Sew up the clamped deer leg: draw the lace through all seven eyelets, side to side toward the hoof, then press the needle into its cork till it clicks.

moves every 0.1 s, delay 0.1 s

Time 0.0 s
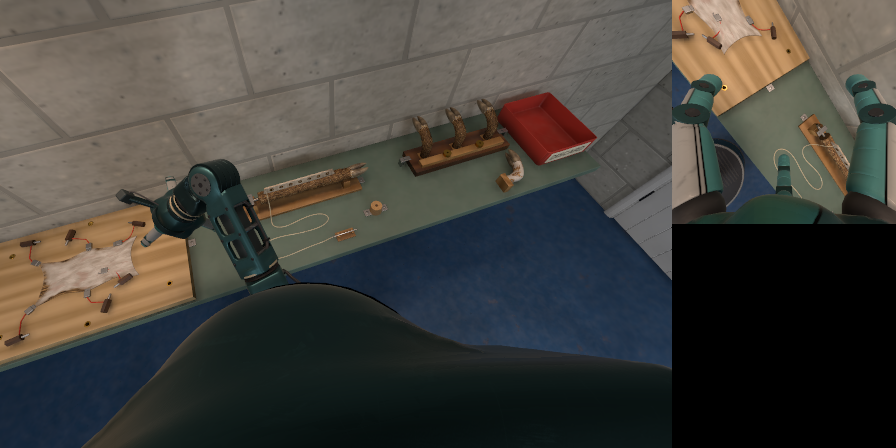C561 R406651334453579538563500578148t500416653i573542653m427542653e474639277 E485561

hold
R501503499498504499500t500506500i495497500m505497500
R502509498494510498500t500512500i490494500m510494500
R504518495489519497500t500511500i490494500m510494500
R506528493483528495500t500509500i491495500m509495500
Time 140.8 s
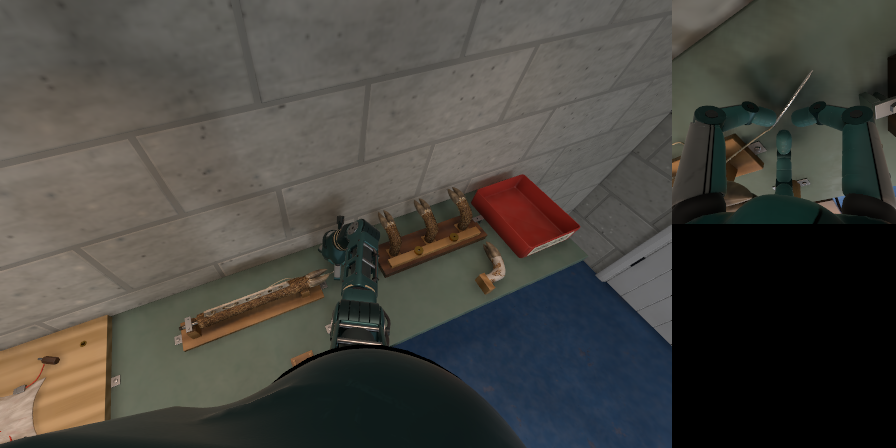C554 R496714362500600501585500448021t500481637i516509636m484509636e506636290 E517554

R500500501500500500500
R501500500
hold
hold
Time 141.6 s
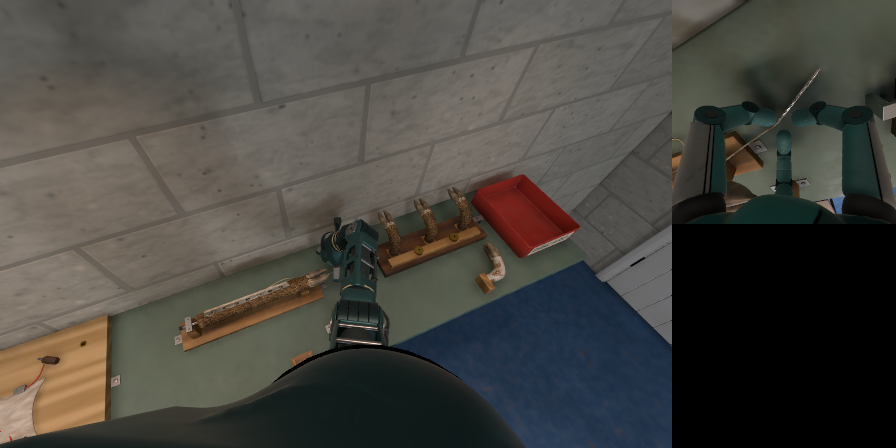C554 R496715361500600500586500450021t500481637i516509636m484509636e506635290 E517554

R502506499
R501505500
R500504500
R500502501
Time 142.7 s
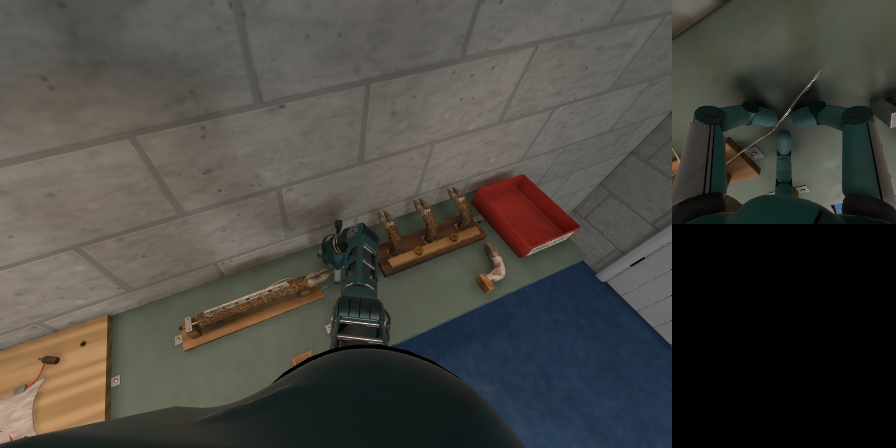C554 R496718361500600500586500450020t500482636i516509636m484509636e506635292 E517554

R500503500
Rt500500501i500500501m500500501
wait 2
Rt500505500i496498500m504498500
hold
Rt500504500i496498500m504498500
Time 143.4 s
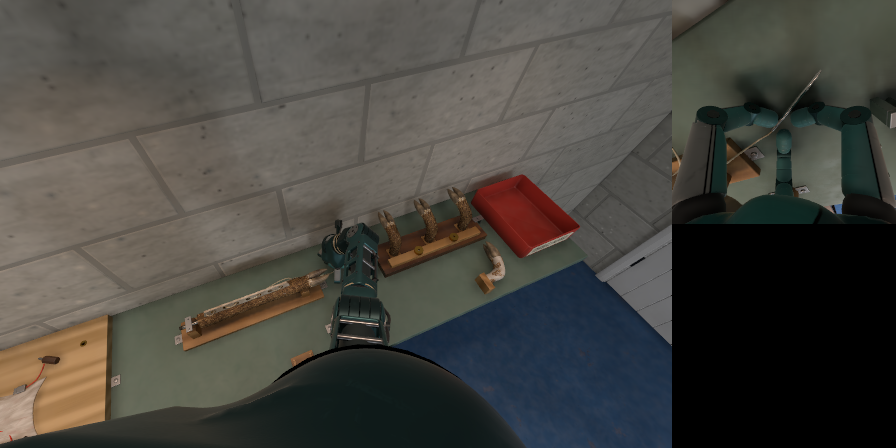C554 R496718362500600501586500450015t500485636i514508636m486508636e506635292 E517554

Rt500504501i496498501m504498501
Ri496498501
Rt500504501i496498501m504498501
R500503499t500499500i496498500m504498500
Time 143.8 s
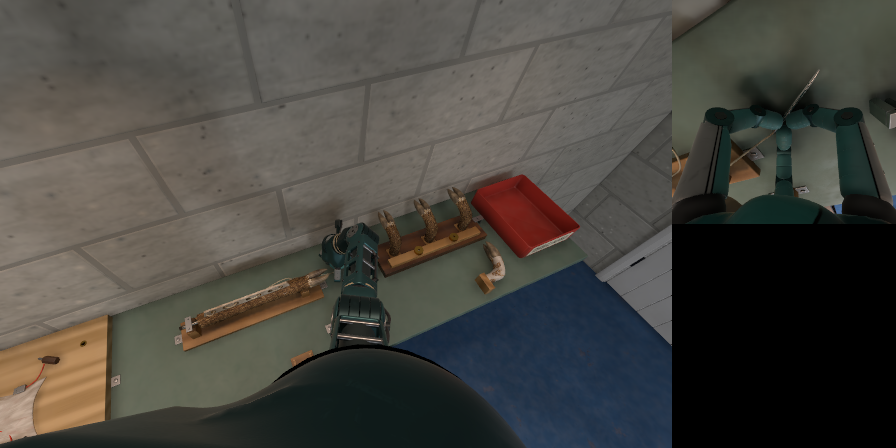C554 R496718362500600501586500449006t500489636i510506637m490506636e506634292 E517554

Ri495497500m505497500
Ri495497499
Rt500502500i499499499m501499499
Rt500504498i496498496m503498496
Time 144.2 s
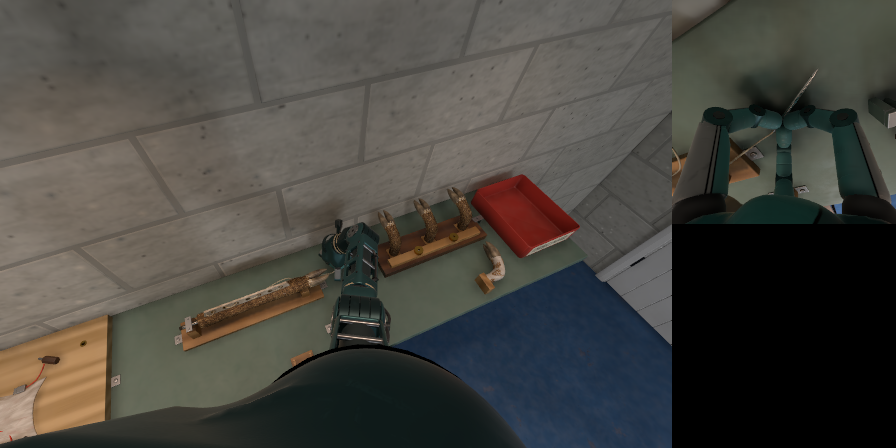C554 R496717362500600501586500449003t500488636i507504637m493504637e506634292 E517554

Rt500504498m504498496
hold
hold
hold
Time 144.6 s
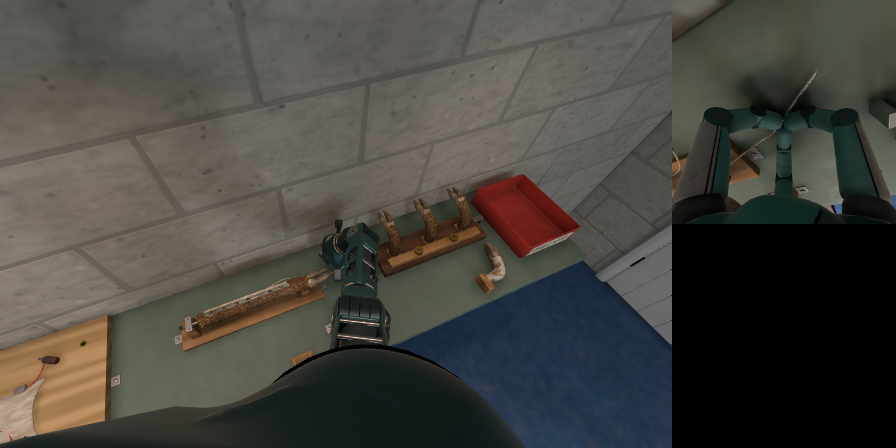C554 R496718362500600501586500449002t500489636i508504636m493504636e506634292 E517554

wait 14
R499501499
R499499499
R499497500
R500494501
R500492501
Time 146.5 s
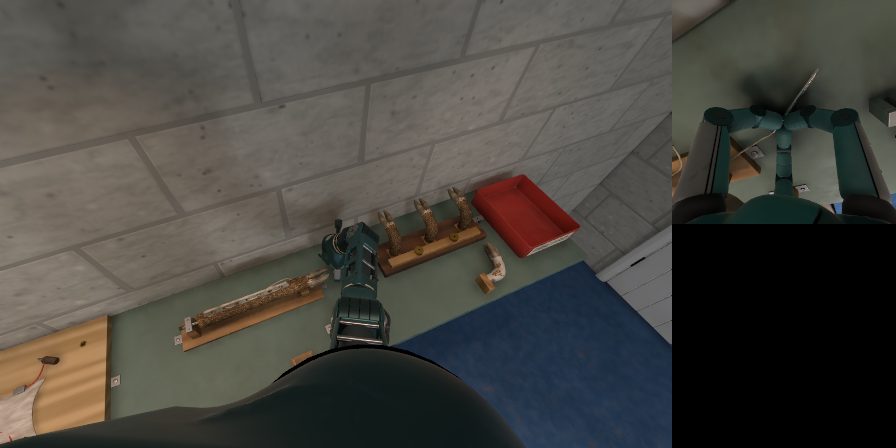C554 R496717361500600500586500450002t500489636i508504636m493504636e506635291 E517554

R500492501
R499496501
hold
hold
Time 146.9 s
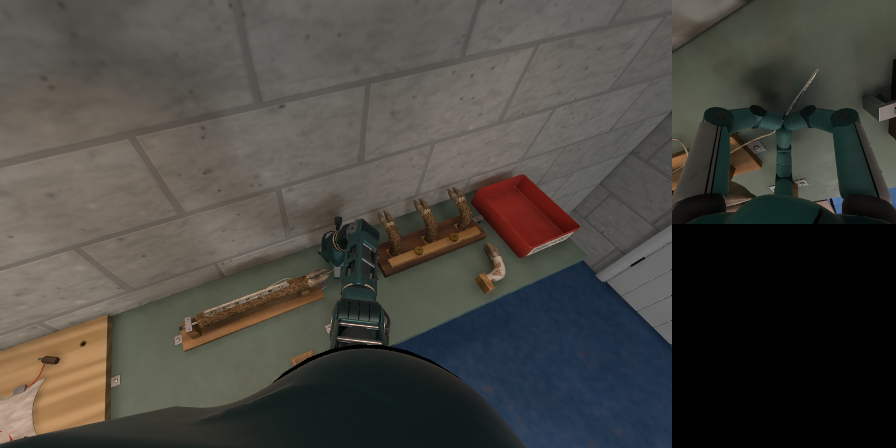C554 R496714362500600500586500450002t500489636i508504636m493504636e506635291 E517554

hold
R501490501503501500500
R502480501506503499500
R503473501508505498500
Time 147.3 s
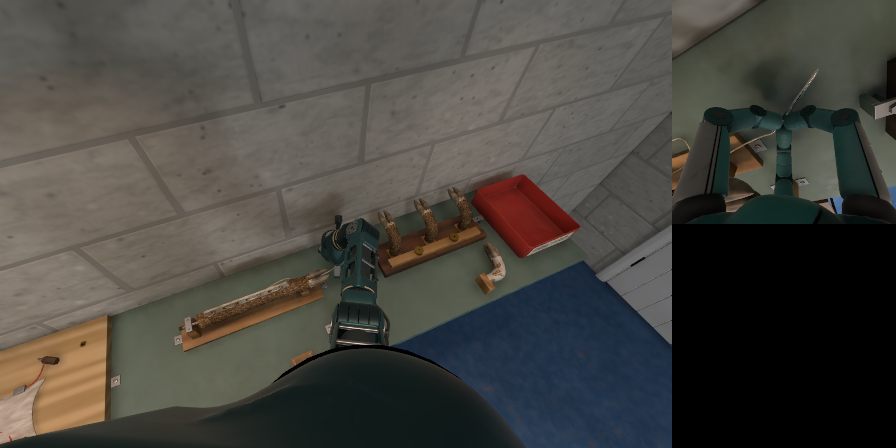C554 R496712362500600503586501449002t500489636i508504636m493504636e505636289 E517554

R503470501509505498500
R503467502510505498500
R504465502510506497500
R504462500511505496500
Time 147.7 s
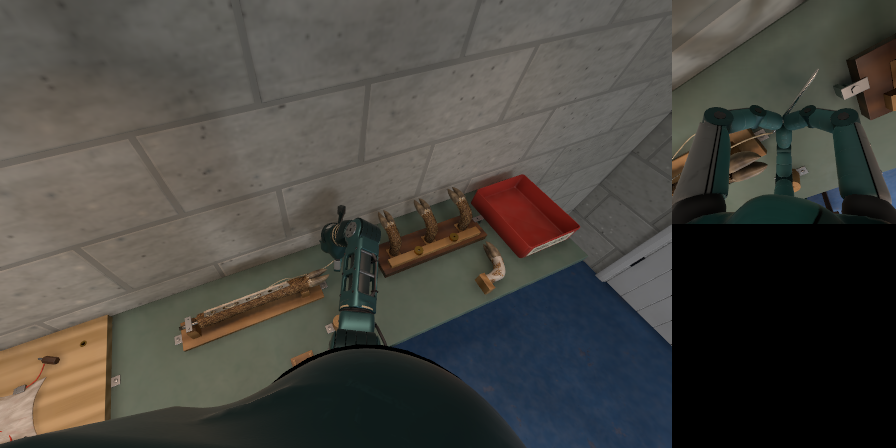C554 R498696363504598519581507442002t500489636i508504636m493504636e504643277 E517554

R504458498513504494500
R505455496514504491500
R505452495515504489500
R505450494516504489500
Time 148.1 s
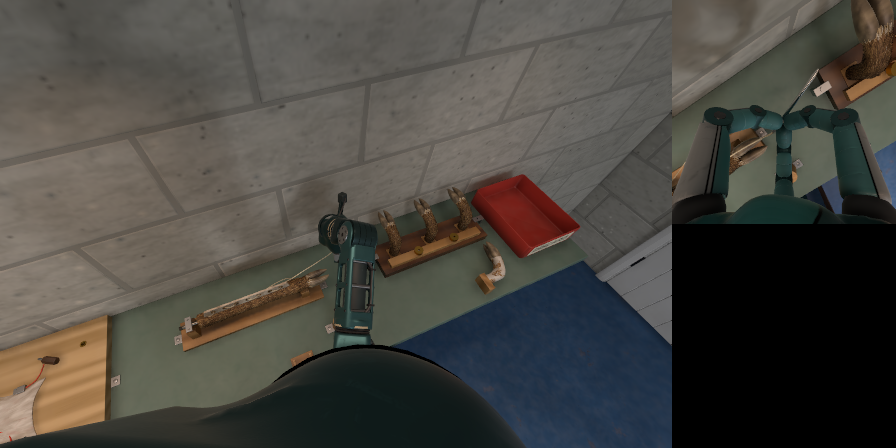C554 R500677363517591538579511439002t500489636i508504636m493504636e502647267 E517554

R505450494517504489500
R506451494517504490500
R506451494517505490500
R506451494517505491500
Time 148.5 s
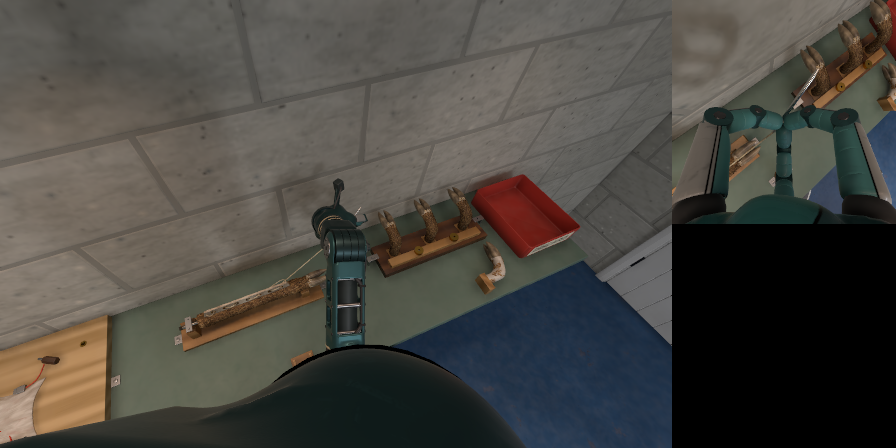C554 R503658361530578555577515438002t500489636i508504636m493504636e501648261 E517554

R506450494518505493500
R508451496517505495500
R511451498515505496500
R516452502512505498500
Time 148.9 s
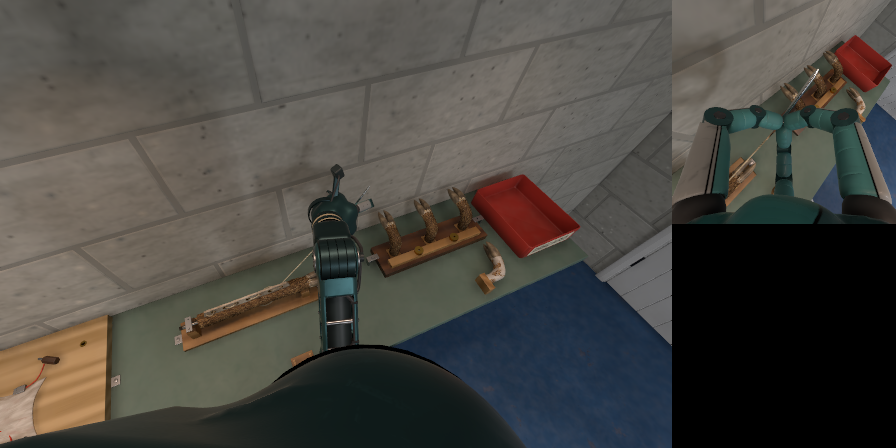C554 R506637359540559570574524437002t500489636i508504636m493504636e500649257 E517554

R521454506509504501500
R525456509505502503500
R528458511503500503500
R529459513502499502500
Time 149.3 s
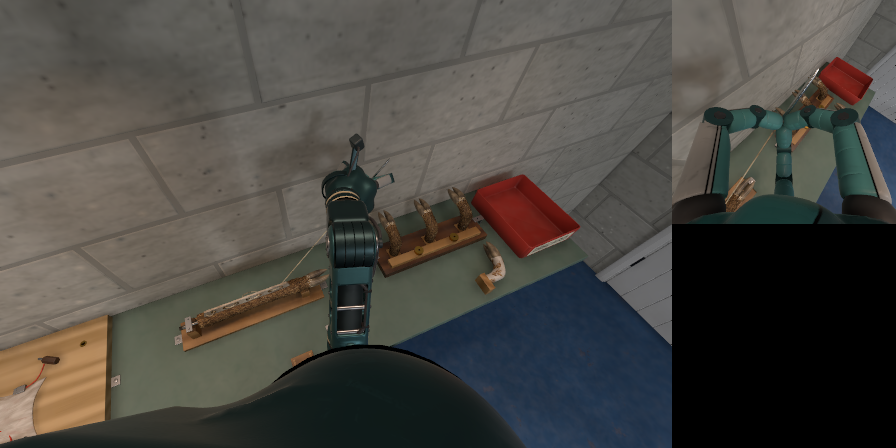C554 R515617362542552574571533437002t500489636i508504636m493504636e501647266 E517554

R530460513502499501500
R530459513502498500500
R530459513502498499500
R529460513502497498500
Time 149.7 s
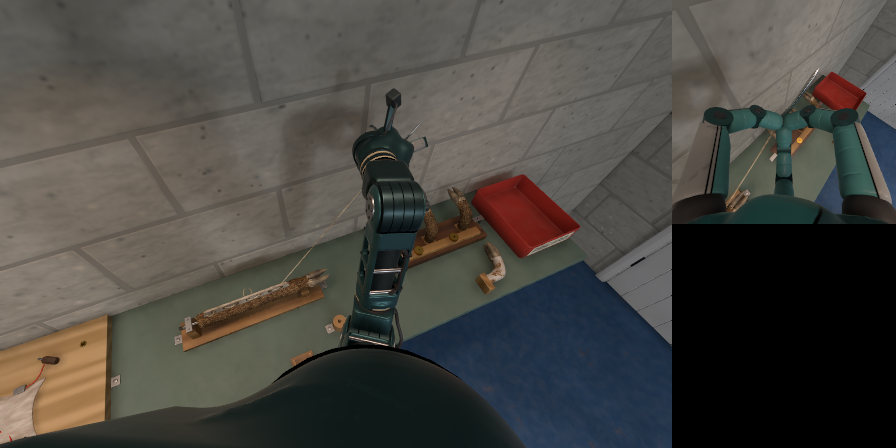C554 R527600368540550577572535440002t500489636i508504636m493504636e510639284 E517554

R527463512501497497500
R521472509501498497500
R514481506501499497500
R507490503
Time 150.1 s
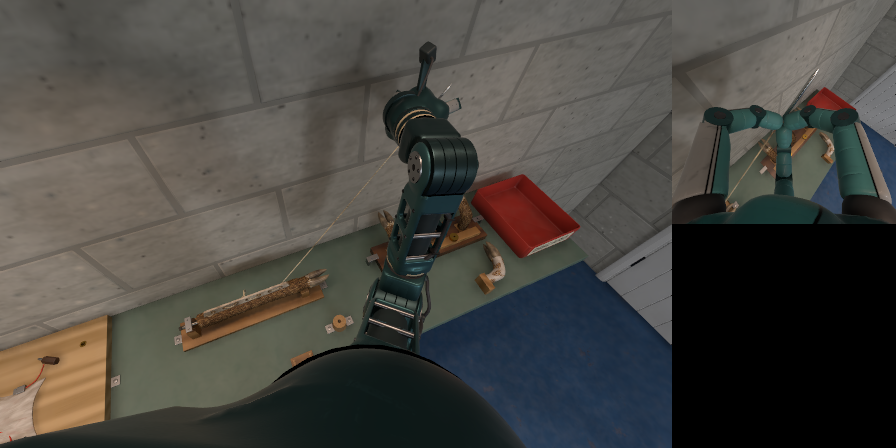C554 R537586372539547579575533443002t500489636i508504636m493504636e520628296 E517554

hold
hold
hold
hold
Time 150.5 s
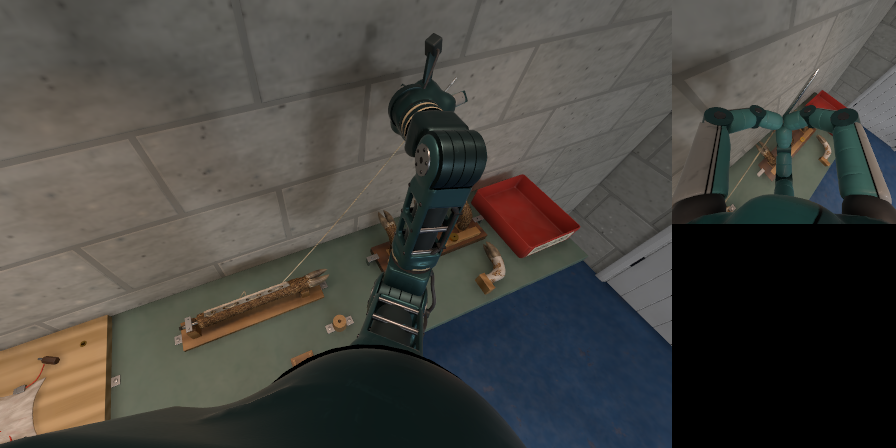C554 R539584373540546579576533443002t500489636i508504636m493504636e522626298 E517554

hold
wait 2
R503496501
R506492502
R507490503
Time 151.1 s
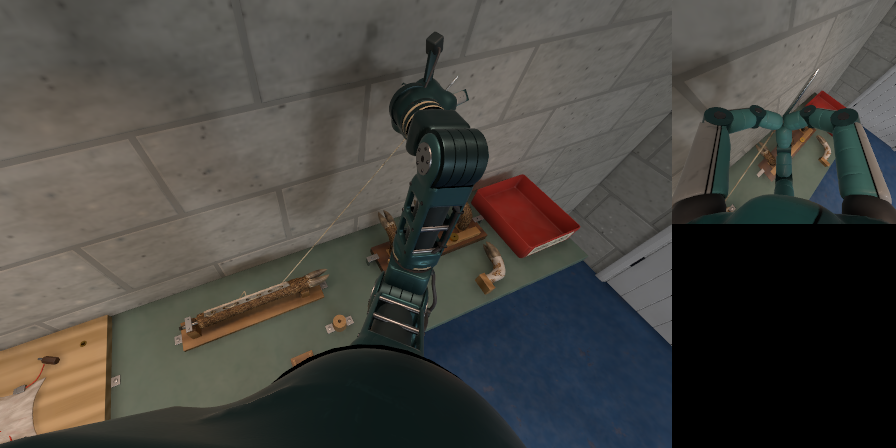C554 R539583373540546580576533443002t500489636i508504636m493504636e522626298 E517554

R507491503
R507490503
R507490503
R507490503
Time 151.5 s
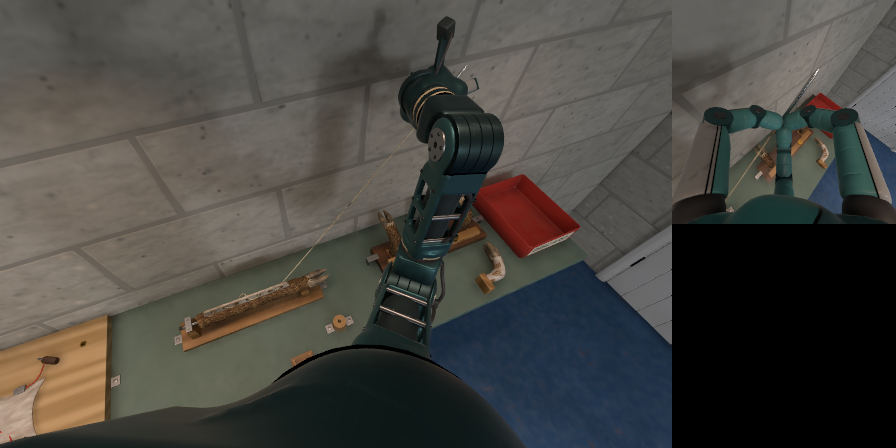C554 R542579375540546579576533443002t500489636i508504636m493504636e525622301 E517554

R506492502
R504495501
hold
hold
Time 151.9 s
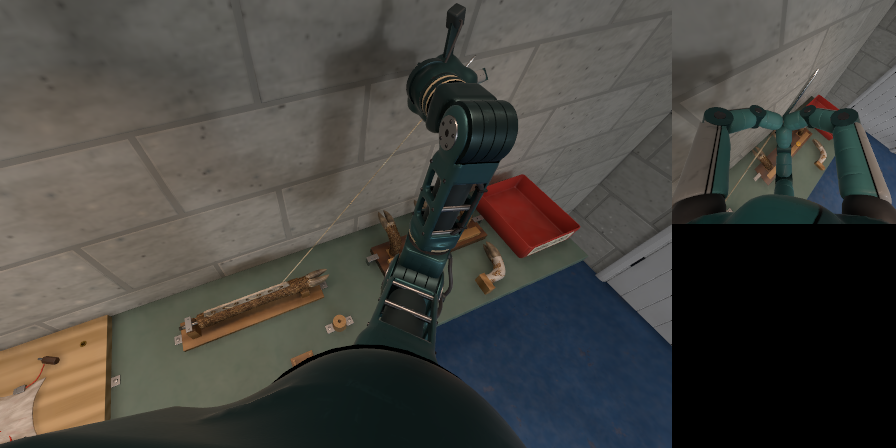C554 R544576376540546579575533443002t500489636i508504636m493504636e527619303 E517554

hold
hold
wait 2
R497509498497500496500
R493519495494501492500
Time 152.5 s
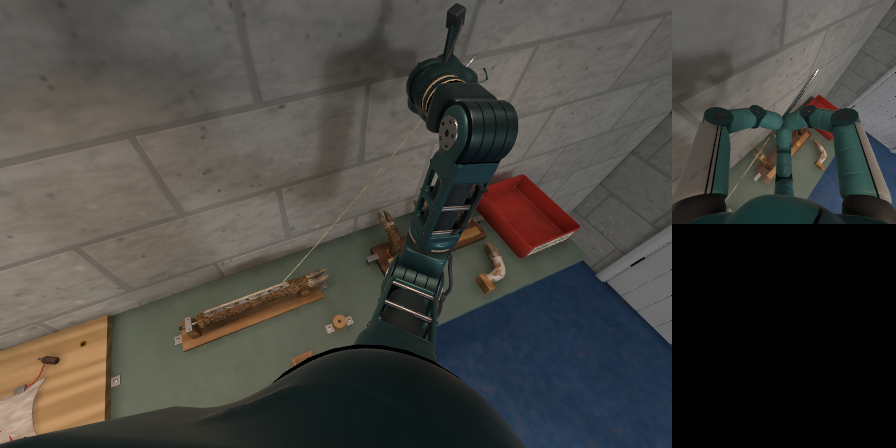C554 R544576376540546579576533443002t500489636i508504636m493504636e528619303 E517554

R487531492490502486500
R482541488486503480500
R479548485483501474500
R478550483481499471500
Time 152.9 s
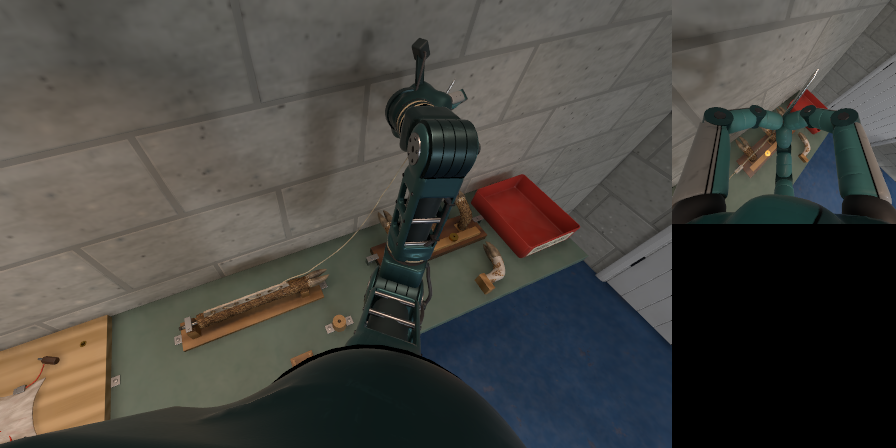C554 R540589372551547572578509439002t500489636i508504636m493504636e518626300 E517554

R478550481479496469500
R477550479478494467500
R477549478478491465500
R477548477477488463500
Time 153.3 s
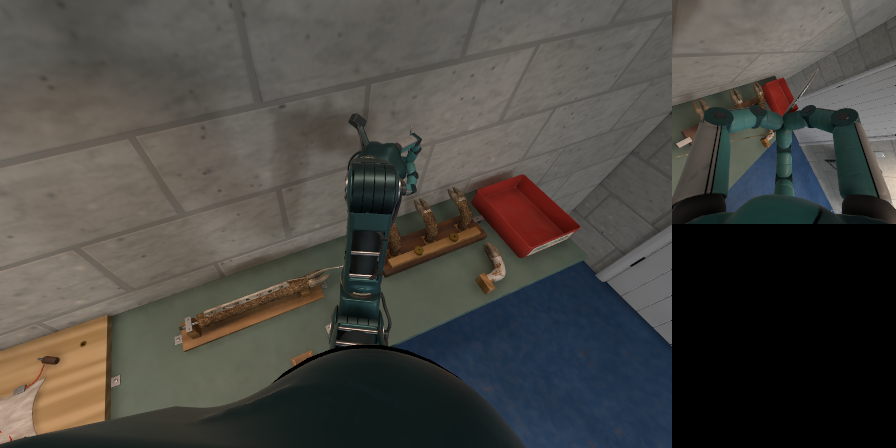C554 R531610364567539563573457448002t500489636i508504636m493504636e504638286 E517554

R477548476476485461500
R477547474476483460500
R478546474476481460500
R478545474476479459500
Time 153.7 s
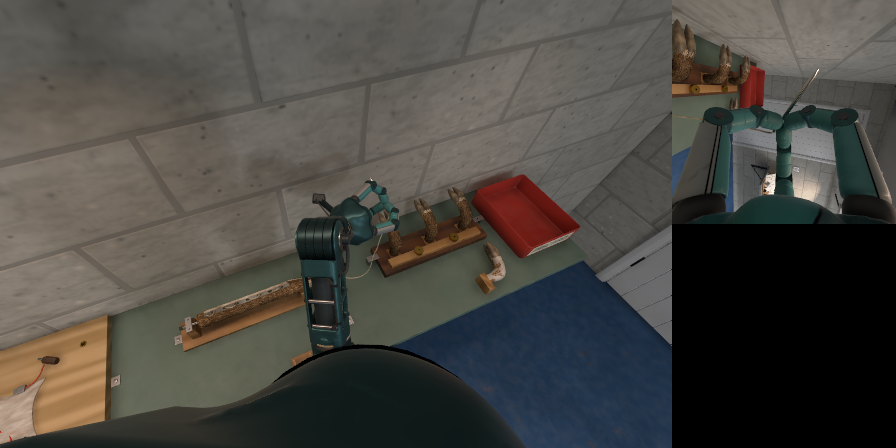C554 R522630353570519568541410483002t500489636i508504636m493504636e497648263 E517554

R479544474476478459500
R479542473476477459500
R480540474477476458500
R481540474478476458500
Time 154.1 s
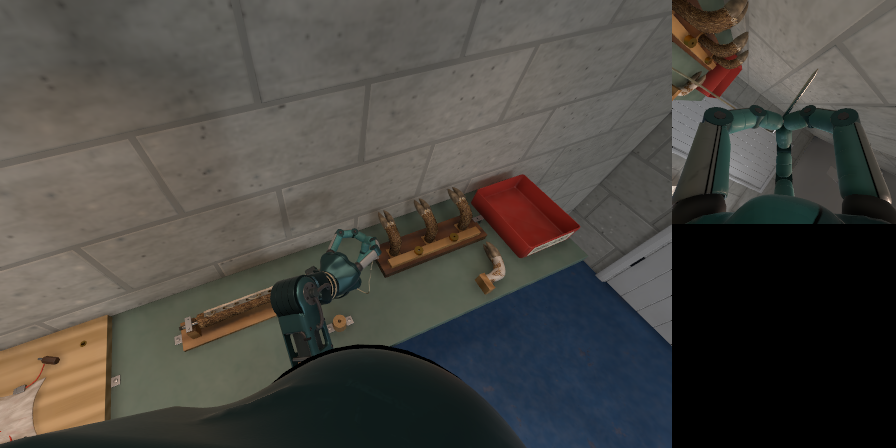C554 R512648342553507585481404520002t500489636i508504636m493504636e502651240 E517554

R483539474479476458500
R484538474480476457500
R485536474481477457500
R486535476483479459500
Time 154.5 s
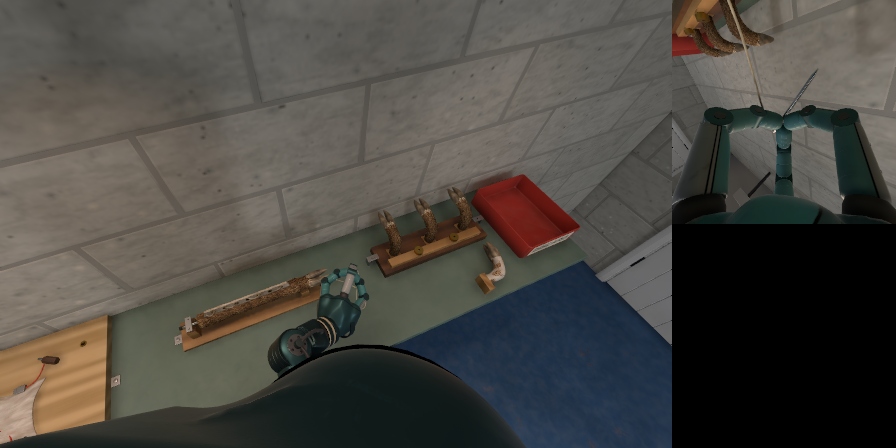C554 R504665331524509597421444525002t500489636i508504636m493504636e512648225 E517554

R488535480487482465500
R492535485491486474500
R495533492494492485500
R498529497497497494500
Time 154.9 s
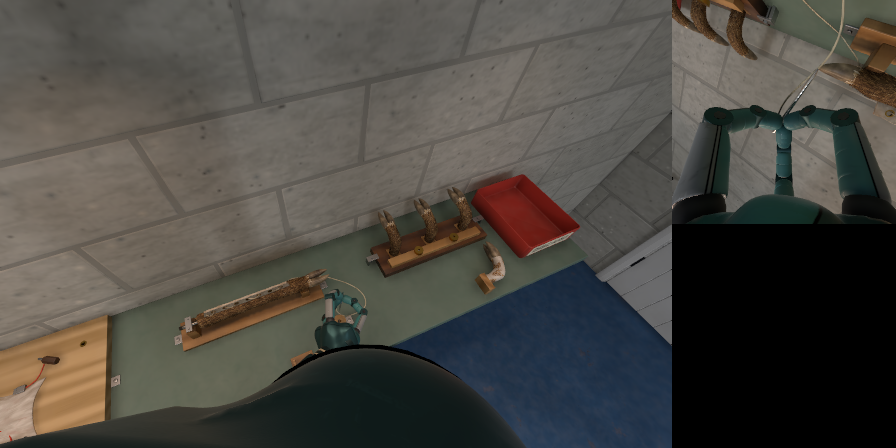C554 R498682322505521598400499505002t500489636i508504636m493504636e520646222 E517554

R499524499
R500519500500500500500
R500512500
hold
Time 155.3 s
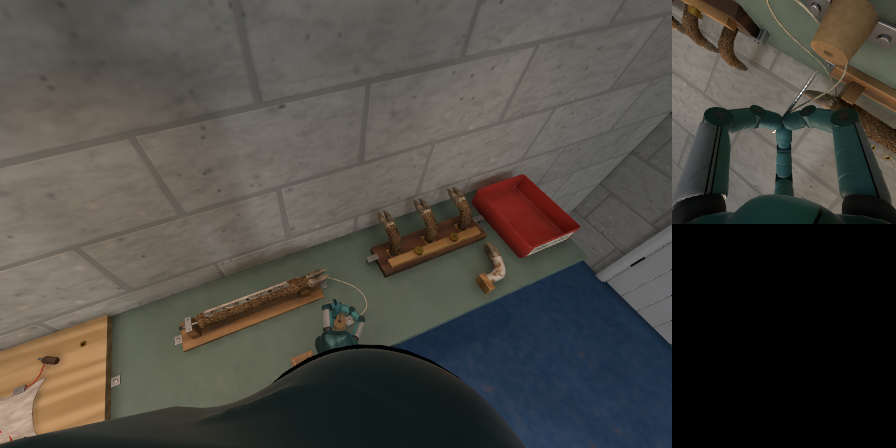C554 R498691321504522597400502504002t500489636i508504636m493504636e518647224 E517554

hold
hold
hold
R500501500502500500500
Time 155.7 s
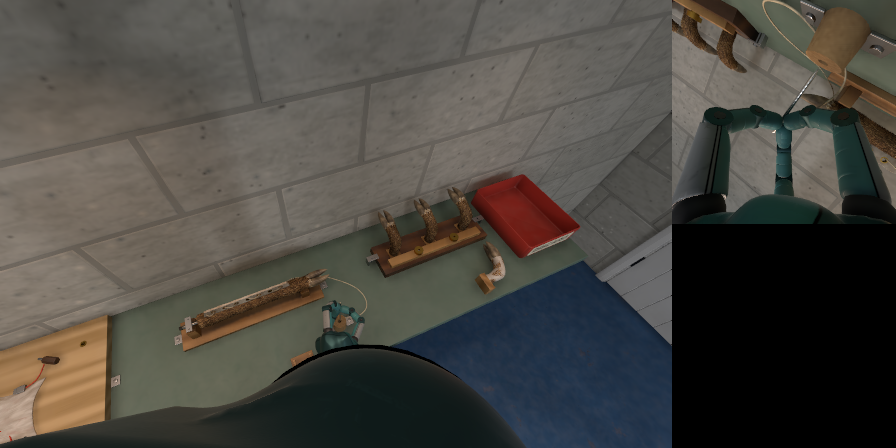C554 R498692322504522597400502504002t500489636i508504636m493504636e518647224 E517554

R500503500503500501500
R499504499504501501500
R500505498503501501500
R500504499503500500500
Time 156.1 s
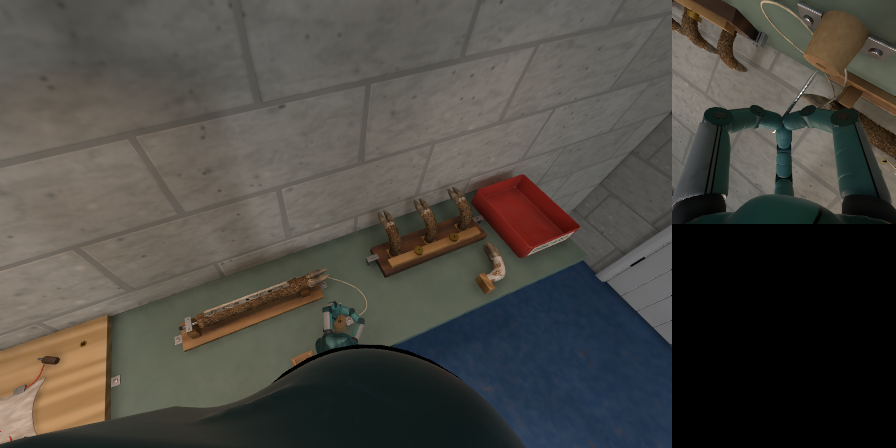C554 R498693321504519598400500504002t500489636i508504636m493504636e517648226 E517554

R500503499
R499502499501500500500
hold
hold
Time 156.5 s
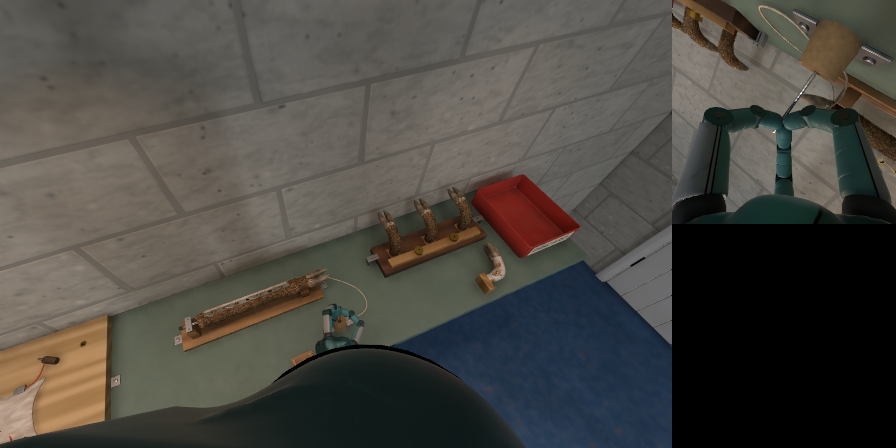C554 R498694321504516599400500504002t500489636i508504636m493504636e517648227 E517554

hold
hold
R500503498503500500500
R500507497506500500500
R500508496507500499500
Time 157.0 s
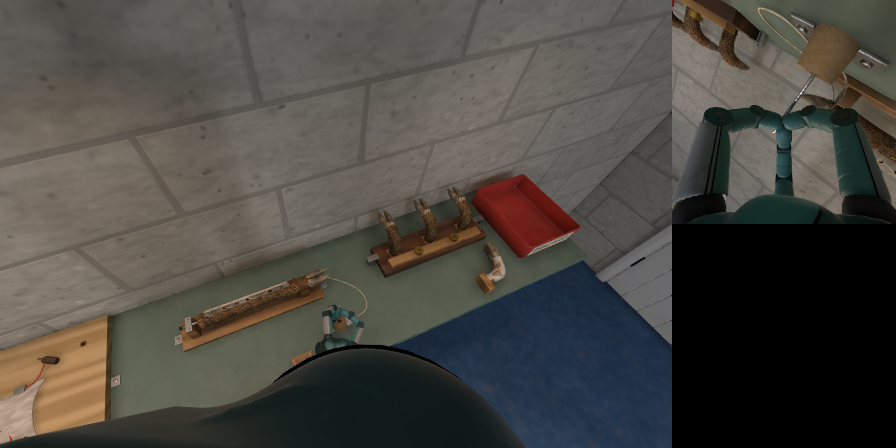C554 R498695320505513599400500505002t500489636i508504636m493504636e516648227 E517554

R500507497506500499500
R499504498
R500501499501500500500
hold
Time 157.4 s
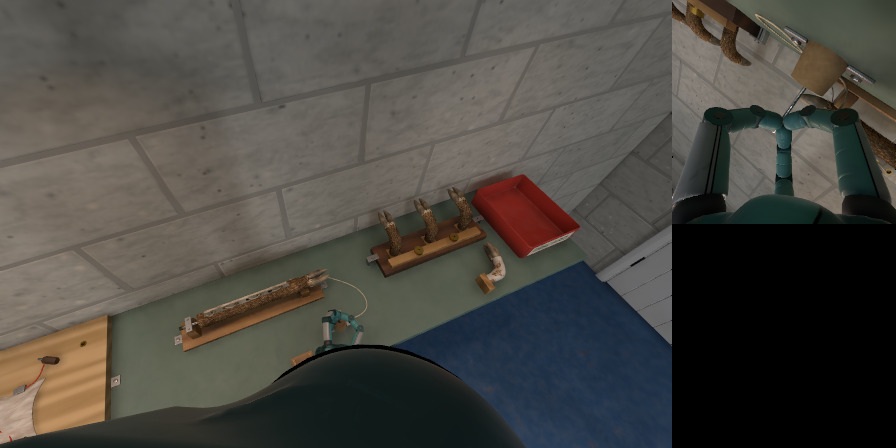C554 R498697319505506600400500505002t500489636i508504636m493504636e514649231 E517554

hold
hold
Rt500501499i499499498m501499498
Rt500497500i504502499m496502499
Rt500494501i507504500m493504500
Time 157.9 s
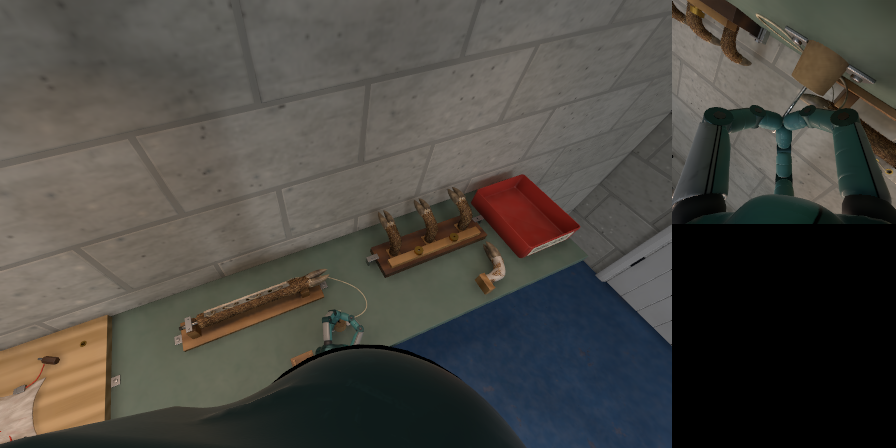C554 R498697319505506600400500505003t500489636i508504636m493504636e514649231 E517554

Rt500494502i507504501m492504501
Rt500496501i505503501m495503501
hold
hold
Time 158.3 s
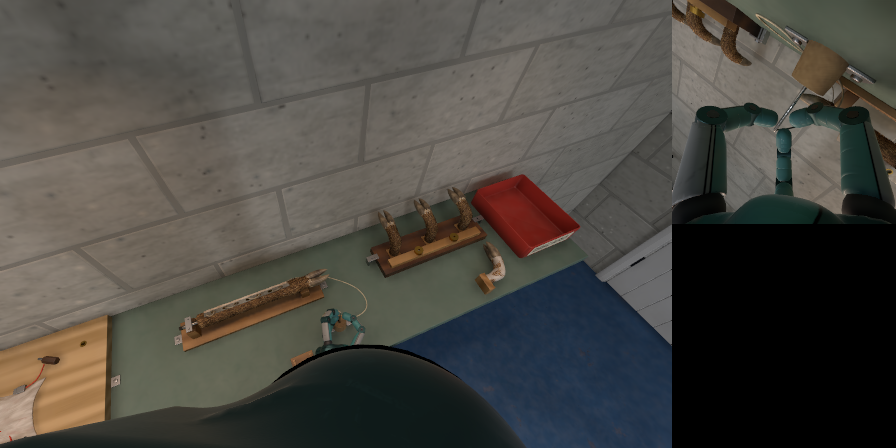C554 R498697319505506600400500505017t500483637i514508637m485508636e514649231 E517554

hold
hold
hold
hold
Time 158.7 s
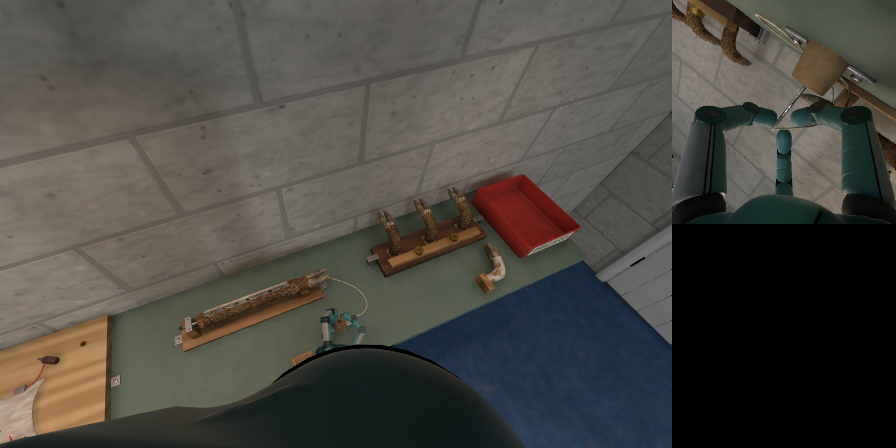C554 R498697319505506600400500505019t500482637i515509637m485509637e514649231 E517554

hold
hold
hold
hold
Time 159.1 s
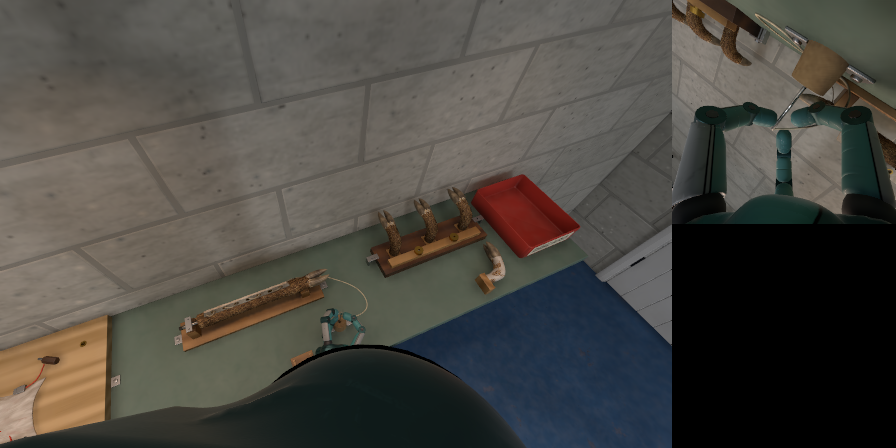C554 R498697319505506600400500505019t500482637i515509637m485509637e514649231 E517554

hold
hold
hold
hold
hold
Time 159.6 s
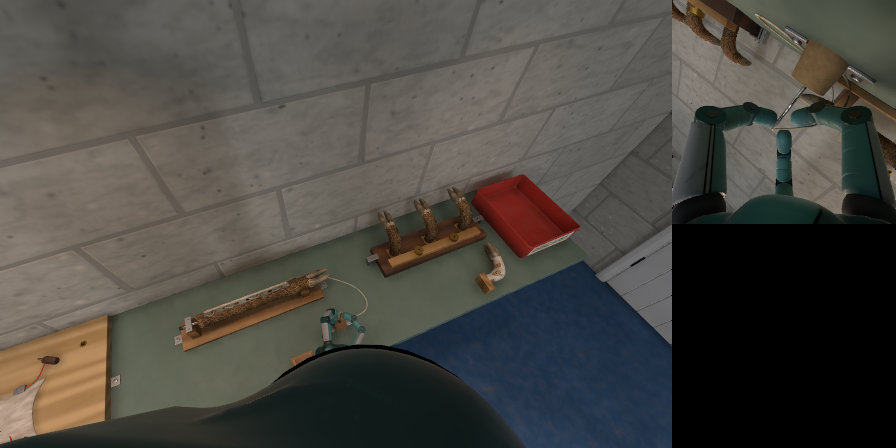C554 R498697319505506600400500505019t500482637i515509637m485509637e514649231 E517554

hold
hold
hold
hold
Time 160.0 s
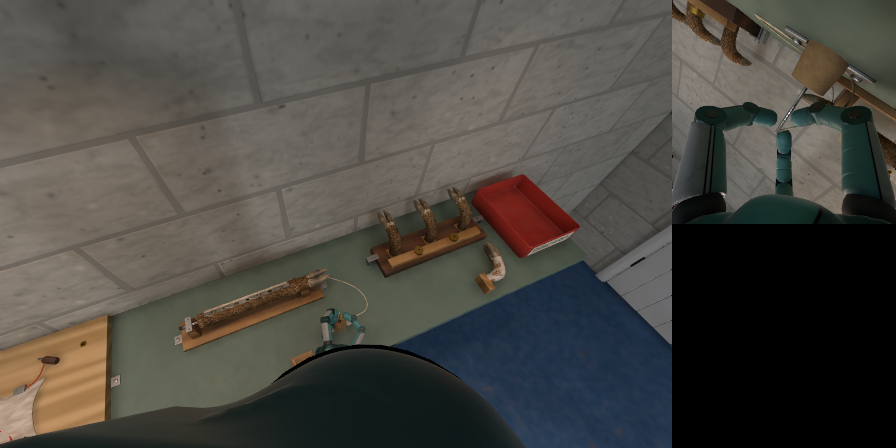C554 R498697319505506600400500505019t500482637i515509637m485509637e514649231 E517554

hold
R499497495
R499493490
R500485490
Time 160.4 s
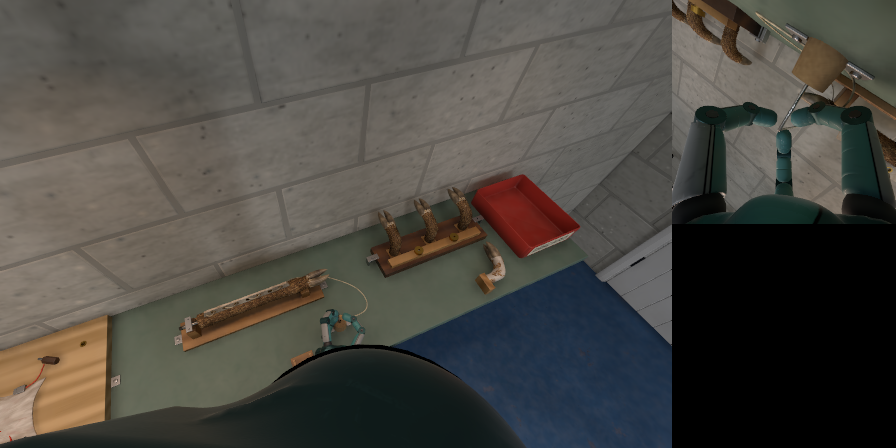C554 R497696318505506600400500505019t500482637i515509637m485509637e515649230 E517554

R501477493499500500500
R501475497493504498500
R500477501486508495500
R499486503477511494500
